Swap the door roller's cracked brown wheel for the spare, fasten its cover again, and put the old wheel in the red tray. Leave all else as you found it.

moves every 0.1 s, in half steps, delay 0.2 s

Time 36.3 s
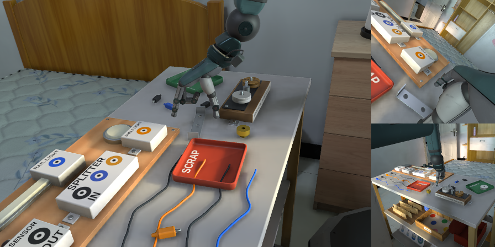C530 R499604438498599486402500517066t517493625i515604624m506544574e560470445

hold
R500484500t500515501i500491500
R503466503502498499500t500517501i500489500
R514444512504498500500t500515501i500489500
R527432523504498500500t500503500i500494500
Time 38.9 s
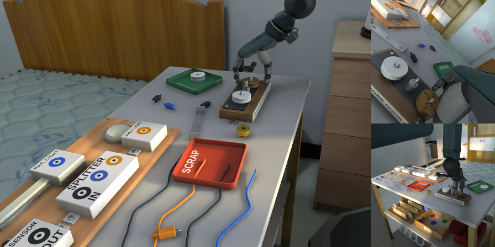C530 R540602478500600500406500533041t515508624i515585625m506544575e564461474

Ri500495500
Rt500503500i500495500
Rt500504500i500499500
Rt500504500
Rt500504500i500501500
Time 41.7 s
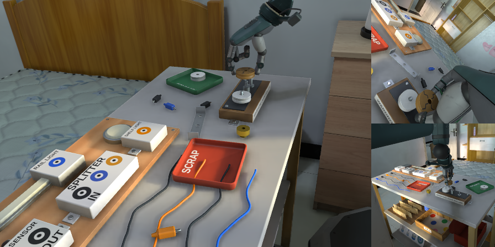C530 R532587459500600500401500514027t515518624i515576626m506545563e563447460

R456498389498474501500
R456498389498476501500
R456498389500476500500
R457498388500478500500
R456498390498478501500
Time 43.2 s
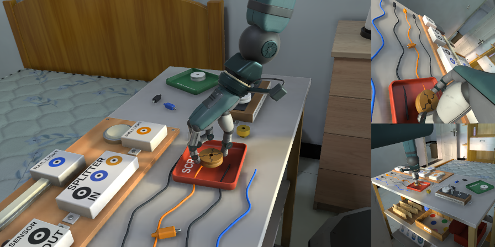C530 R505606394500600500405500468027t515518624i515576626m506545563e564472419

hold
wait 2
Rt500507499i501493499
Rt500501500i500499500
Rt500498500i500502500
Rt500496500i500504500
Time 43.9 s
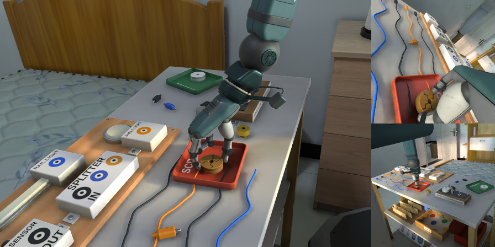C530 R505609394500600500405500468028t515518624i515576626m506545563e565476419

Rt500493500i500507500m500499503
Ri500505500m500499507
Rt500497500i500503500m500498507
Ri500500499m500499507
R500492500t500498500i500502500m500500505
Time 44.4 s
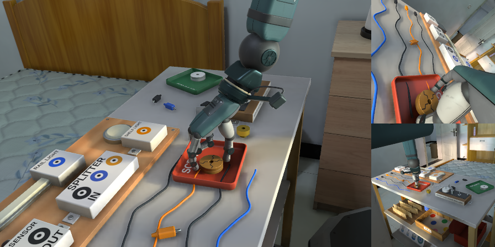C530 R505609394500600500405500468037t515512625i515583626m506544565e565476419

R500478500m500501504
R499456503
R499436509500502500500
R500424526500506500500t500499500
R500422552500510500500
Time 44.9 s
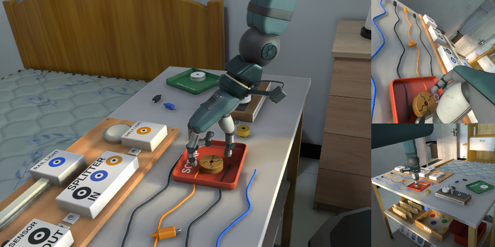C530 R505605395500600500405500468040t515509625i515585626m506544574e564471419

R498434579500514500500
R498456598500518500500
R496480610499522498500
R496494614501522497500
R497500616502522499500
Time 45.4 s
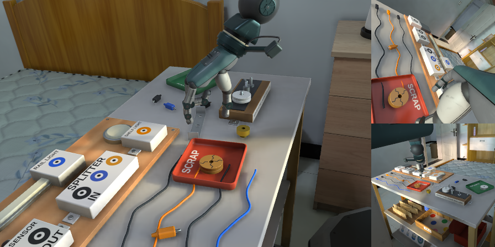C530 R505588409499600500403499477041t515508625i515585626m506544574e563453427

R497502618500522500500
R497500618500524500500
R495500617500524500500
R495500617500522500500
R497500618502522499500
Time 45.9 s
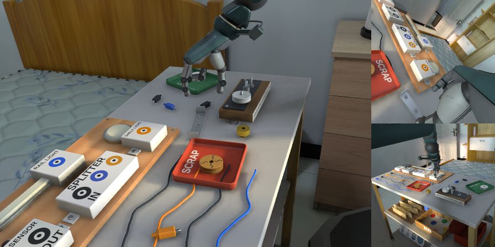C530 R504587438500600499400500497041t515508625i515585626m506544574e561451443

R497500618502522499500
R497500618500522500500
R499502617500522500500
R499500617500522500500
R497500618500522500500
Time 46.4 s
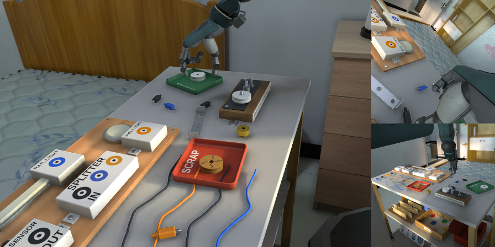C530 R503587467500600500402500518041t515508625i515585626m506544574e562452461

R497500618500520500500
R499504617500520500500
R498508616500520500500
R499522607501518502500
R499538591503514501500
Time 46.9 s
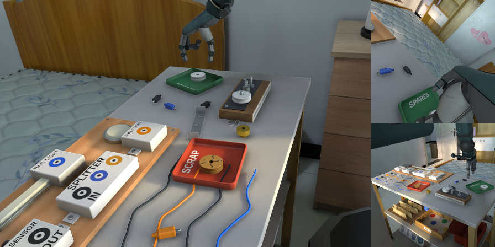C530 R503587493500600499406500534041t515508625i515585626m506544574e565455476

R501546565502510499500
R501542534
R501530513
R502514504501500502500
hold
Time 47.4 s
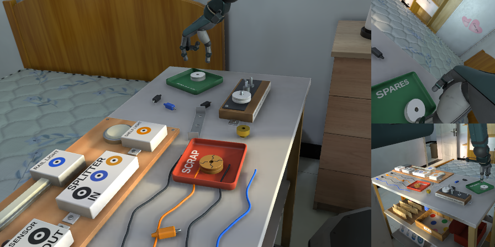C530 R502596515501600499411501546041t515508625i515585626m506544574e569467485

hold
R500500500
R500508500
R501520497
R503534497
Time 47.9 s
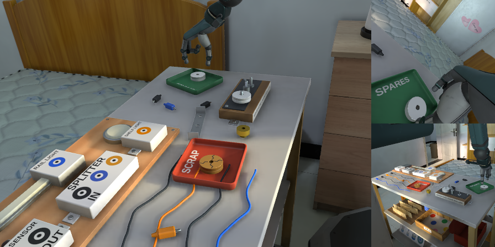C530 R503598516500600500411500546041t515508625i515585626m506544574e569469485

R503544497
R501544497
R499534498
R500520500
hold
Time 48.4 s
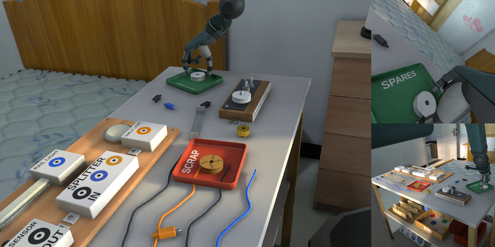C530 R503608515500600500411500546041t515508625i515585626m506544574e570478485

hold
R500500500
Rt500504500i500497500
hold
Rt500504500
Rt500504500i500497500
Ri500496500
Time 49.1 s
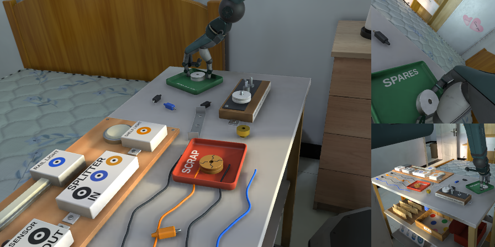C530 R503609515500600500411500546037t515512625i515583626m506544574e570481485

Rt500503500
Rt500503500i500495500
Rt500504500i500494500
Rt500504500i500494500
Rt500501499i500497499
Rt501507499i501493499m500500499
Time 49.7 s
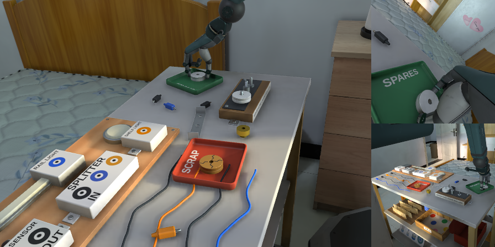C530 R503609515500600500411500546030t515516625i515577626m506544574e570481485

Rt501512498i502488498m500500497
Rt501514498i502487498
Rt501514498i501486497m500500497
Rt501514498m500500497
Rm500500497
Rm500500497
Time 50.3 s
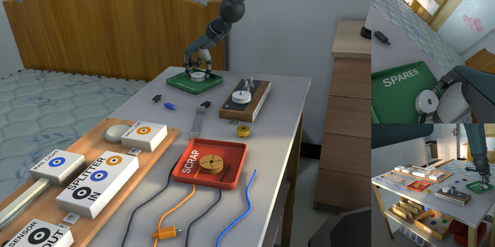C530 R503609515500600500411500546028t515517624i515575626m506544571e570481485

R500492500
R500478500i502487498m500500497
R502458499
R505438496
R517424484500498500500m500500497
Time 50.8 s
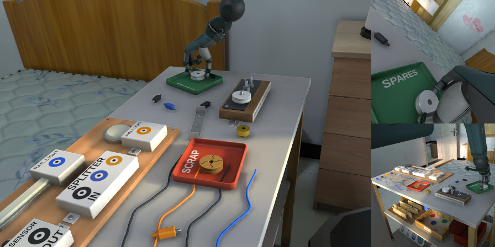C530 R503608515500600500411500546028t515516624i515575625m506544567e570479485

R534418466
R554432447499496498500
R567456433499494498500
R576478423499492498500
R579492419500492500500
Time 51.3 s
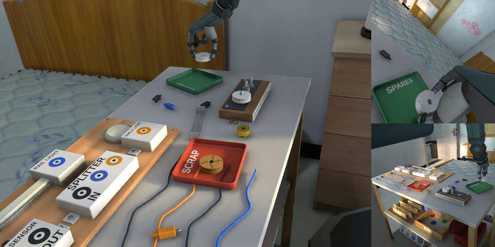C530 R509590509499600500411499545028t515516624i515575625m506544563e569457484

R580500421500490500500
R579504419499490498500
R574510423499490498500
R567520431499490498500
R550528449499492498500
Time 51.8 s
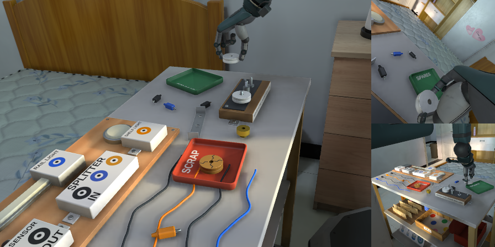C530 R529587489499600500407499538028t515516624i515575625m506544563e567447478

R527532471
R510528487
hold
hold
hold
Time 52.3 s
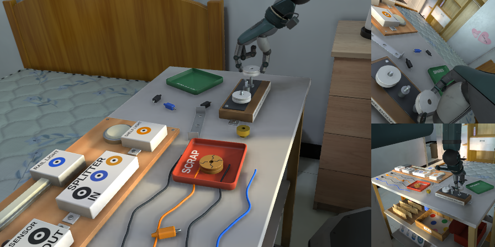C530 R540594478500600500405500533028t515516624i515575625m506544563e565453474

hold
R498510501
R499520503
R501526502
R498524501
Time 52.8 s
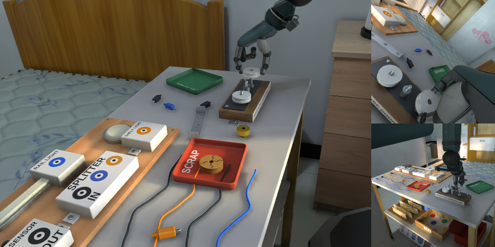C530 R540595478500600500405500533028t515516624i515575625m506544563e565454474

R500524500
R500522500
hold
R500504500
hold
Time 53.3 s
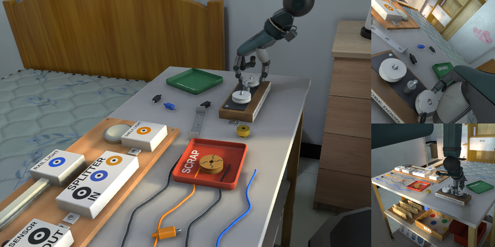C530 R540601478500600500405500533028t515517624i515575625m506544563e564460474

hold
Rt502514498i501487498m500501500
Rt501510499i500493500
Rt501498502i500506502m500500503
Rt500483502i500522501m500499507
Rt500474499i500527498m500498508
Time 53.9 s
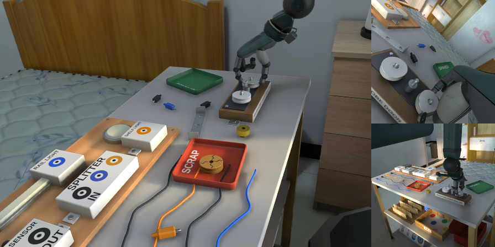C530 R540602478500600500405500533028t515517624i515575625m506545563e564461474

Rt500479498i501521497m500500506
Rt500485497i501512497m500500506
Rt500492498
hold
hold
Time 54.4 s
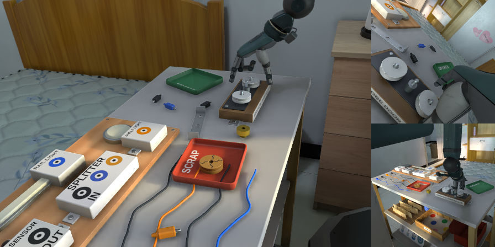C530 R540602478500600500405500533066t515492624i515603624m506543572e564461474

R500492500
R500478500t500501500i500499500
R497462499t500512502i500488502
R495452493498500501500t500513501
R481448480496498502500t500514499i500484496
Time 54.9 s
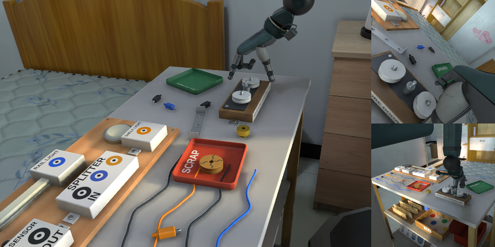C530 R540599478500600500405500533071t515489623i516605624m506543575e564459474

R462452462496494502500t500511494i500488491
R446464449494492502500t500512487i500487484
R438480439494490502500t500511484i500489486
R436490436494490502500t501510487i501490491
R436496436494488502500t499501498i500499499
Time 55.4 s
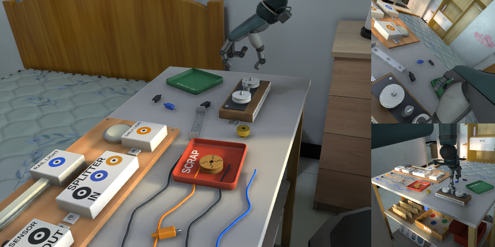C530 R531588470499600497404500529037t516510616i516581614m506543575e564448468

R435498434494490502500t500503499i501497498m500500498
R435500434494490502500t500503498i500498499m500501500
R435502434494492500500t500503497i500498499
R436506436494492500500t500502498i500498500m500500501
R440518439494494502500t500501499
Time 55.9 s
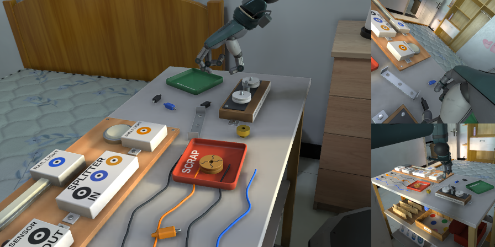C530 R514587454498600492402499520026t516518608i516574607m506544574e562448455

R444534443494494502500t501504499i501496499m500500498
R457552453t500501500i500498500m500500499
R469564467494500500500t501504499i501496499m500500498
R483562481t500500501i499502500m500500501
R492548490496502502500
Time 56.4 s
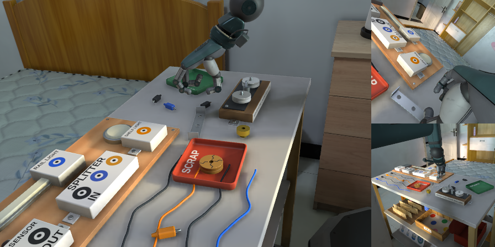C530 R501596440498599488401500515022t516521606i517571607m506544573e560459446

R497528497
R500512500i500501501
Rt500500499
hold
hold
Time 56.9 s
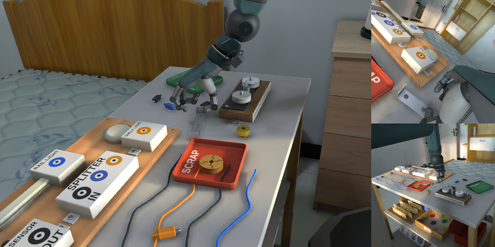C530 R499604438498599486401500517022t516521607i517573608m506544574e560470445

R501506502
R503518501
R503532501
R503540501
R503540501
R502530499
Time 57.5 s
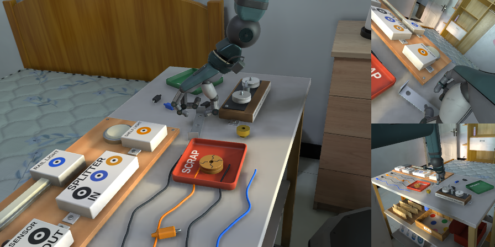C530 R499609438498599486401500517022t516521606i517573608m506544574e560473445

R500522500
R500516500
R500510500
hold
hold
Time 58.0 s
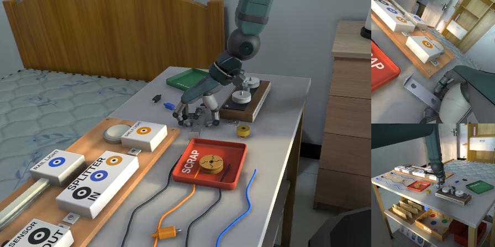C530 R499615438498599486401500517022t516521606i517573608m506544574e561481445

Rt501505500i501495500
hold
Ri500495500
Ri500495500
Ri500495500
Rt500502500i501495500
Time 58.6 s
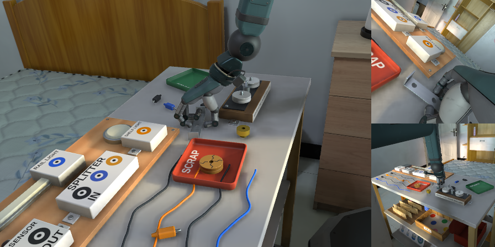C530 R499616438497599486401500517016t517525606i518568608m506544574e561482445

Rt500503500i501495500
Ri500498500
Rt500503499i500496498m500500499
Rt500508497i501492496m500500497
Rt501510496i502489494
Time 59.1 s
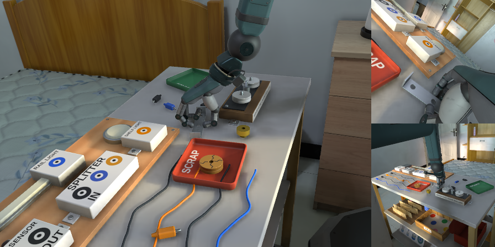C530 R499615438497599486401500517012t517527606i518563608m506544574e561482445

Rm500500497
Rt501511495i503487493m500500497
Rm500500497
Rm500500497
R501500502
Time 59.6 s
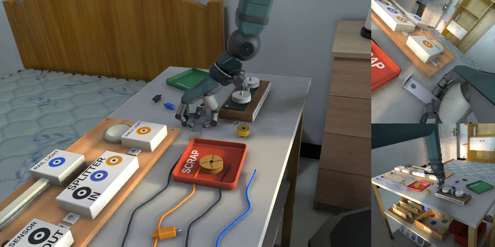C530 R499615438497599486401500517011t518528607i518564608m506544570e561482445

R501492502m500500497
R500484500
R498474501
R500464500i501487494m500500497
R503450503500502500500
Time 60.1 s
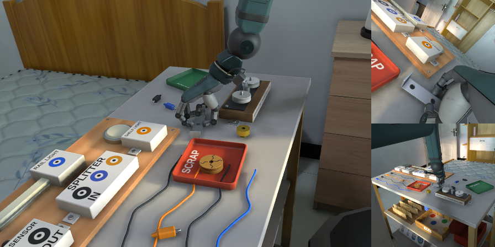C530 R500614438498599486401500517011t518528607i519564608m506544566e561480445

R507436506
R514424514500502500500
R526420520499504498500
R539428531499506498500
R552442541500508500500
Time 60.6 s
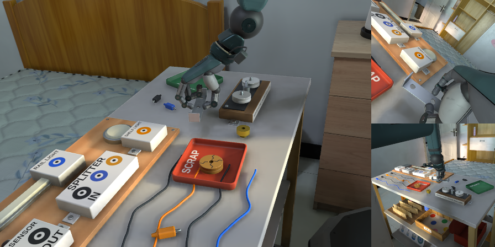C530 R501600440497599486402499518011t518528607i518564609m506544563e559465446

R562462550500510500500
R569480556499512498500
R571494557499514498500
R572500559499514498500
R572510559500516500500
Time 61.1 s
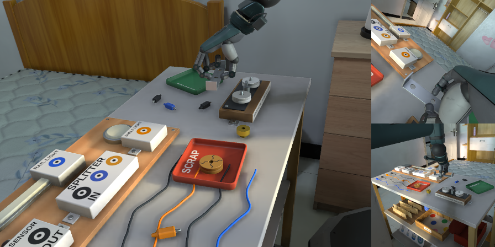C530 R515587450496599486403500526011t518528607i518564609m506544563e561449452

R569518556500516500500
R556532546500512500500
R541540535502510499500
R524538520
R510528509
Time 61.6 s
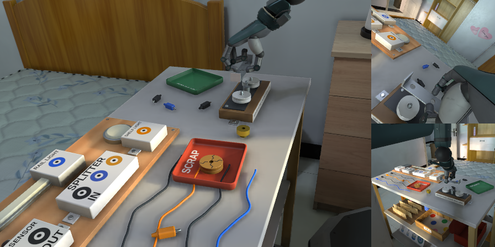C530 R532591463494599486408500538011t518528607i518564609m506544563e562451463

R501516502
hold
hold
hold
R499506503
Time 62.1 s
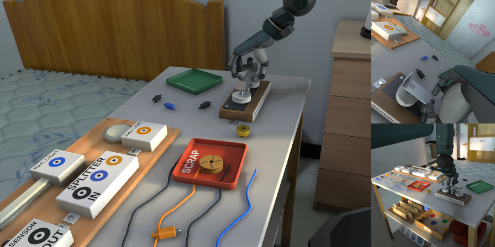C530 R535597466494599487408500540011t518528607i518564609m506544563e562458465

R497512503
R497518503
R499518503
R500518500
R500516500
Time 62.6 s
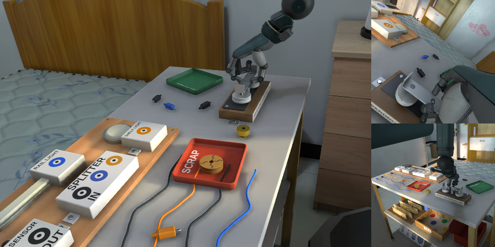C530 R534600466494599487408500540011t518528607i518564609m506544563e562460466

hold
hold
hold
R500500500
Rt500509495i501490495m500501500
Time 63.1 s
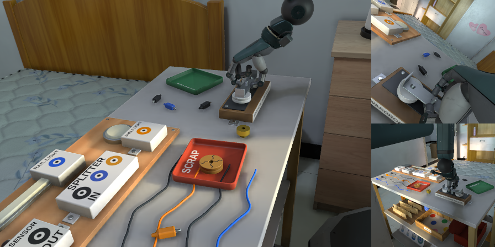C530 R534603466494599487408500540011t518528607i518564609m506544563e562463466

Rt500503499i500496499
Rt500499500i500501500m500499500
Rt500496500i500503500m500499500
Rt500494501i500506499
Rt499494500i499508499m500500505
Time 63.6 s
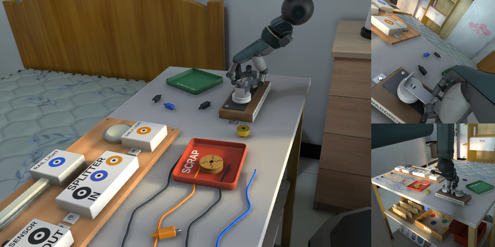C530 R534603466494599487408500540012t518528607i518564609m506544563e562463466

Rt499497499m500500506
Ri499503500m500500506
R500498500m500500506
R500490500m500500505
R500478500m500500504
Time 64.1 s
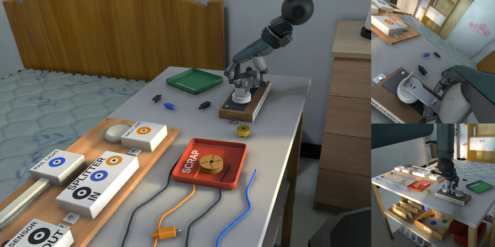C530 R534603466494599487408500540021t517522607i517572608m506543569e562463466

R500466500
R502458499m500500501
R500462500
R500472500
R500486500
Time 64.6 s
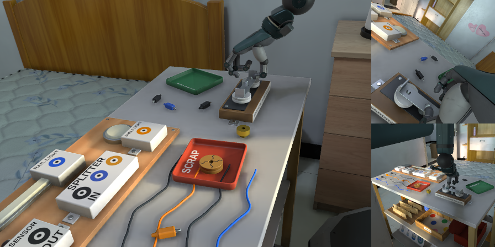C530 R534596466494599487408500540021t517522606i517572608m506543574e562457466

hold
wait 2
Rt500499504i499503506
Rt501490513i498513514
Rt501478517i498526516
Rt500470512i500529509
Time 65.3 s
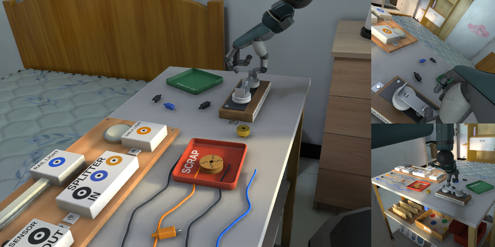C530 R534593466494599487408500540022t517522607i516573609m506543574e562453466

Rt500475505i501519502
Rt498486500i501508499
Rt498494499
Ri500501500
Rt499503501i500498501
